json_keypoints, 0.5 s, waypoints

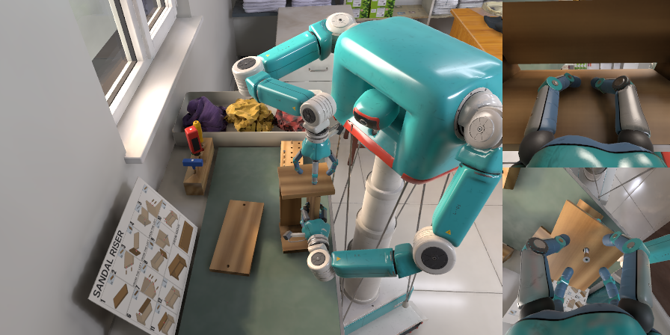R 290 -3 321, -1 0 -100, 56 83 0, 65, tips 0 -39 123, 39 0 123, 0 39 123, -40 0 123. L 287 -8 153, -43 -90 -1, 63 -30 72, 19, tips 0 18 121, 19 0 122, 0 -14 122, -13 0 122. Base. Camera 755 663 1090, -27 -68 -68, -90 43 -7
{"right": {"points": [291.2, -2.6, 440.9, 266.7, -38.1, 321.1, 314.1, 32.7, 320.7], "thumb": [0.0, -39.3, 123.1], "index": [39.2, 0.0, 123.1], "middle": [0.0, 39.4, 123.1], "ring": [-39.7, 0.0, 123.3]}, "left": {"points": [338.0, 100.2, 153.9, 298.8, -14.1, 166.6, 274.6, -2.5, 138.9], "thumb": [0.0, 18.2, 121.4], "index": [19.4, 0.0, 122.3], "middle": [0.0, -13.7, 122.2], "ring": [-13.4, 0.0, 121.9]}, "base": [0.0, 0.0, 0.000]}

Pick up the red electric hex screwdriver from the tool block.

{"right": {"points": [311.7, -55.1, 497.6, 294.0, -89.9, 376.4, 334.2, -14.7, 379.0], "thumb": [0.0, -39.4, 123.1], "index": [39.4, 0.0, 123.0], "middle": [0.0, 39.5, 123.0], "ring": [-39.2, 0.0, 123.3]}, "left": {"points": [337.9, 100.9, 149.0, 294.2, -11.3, 155.0, 279.4, -4.0, 138.0], "thumb": [0.0, -11.4, 99.7], "index": [-21.6, -1.0, 86.3], "middle": [0.0, 26.3, 82.2], "ring": [25.6, 0.0, 80.9]}}
